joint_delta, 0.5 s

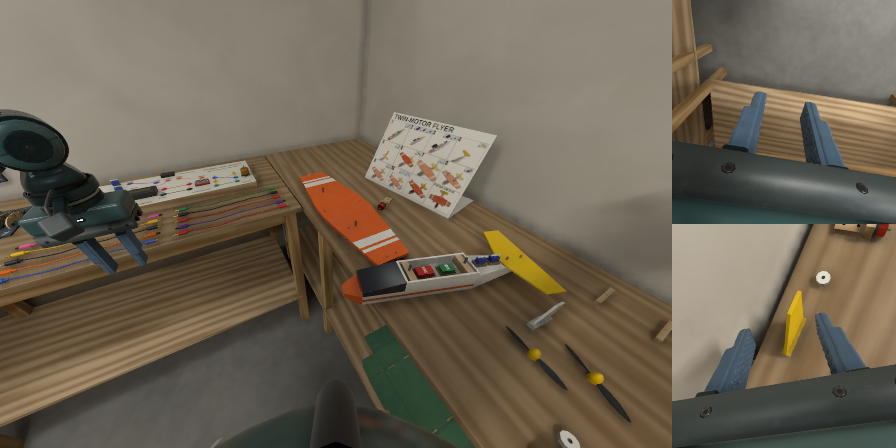R joints 109 74 -125 53 62 -86 -79, 344 -782 149, -33 -58 -74, -87 49 0, 58. L joints 110 76 -99 112 98 -98 60, 392 366 198, 1 0 -100, -40 92 -1, 34. Torso joints 375. Base. Head 0 38. Camera 115 0 496, 79 0 -61, 0 -100 0

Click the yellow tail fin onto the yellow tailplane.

R455518537496458537475500 L502499501499501498500500 T498 B500500500
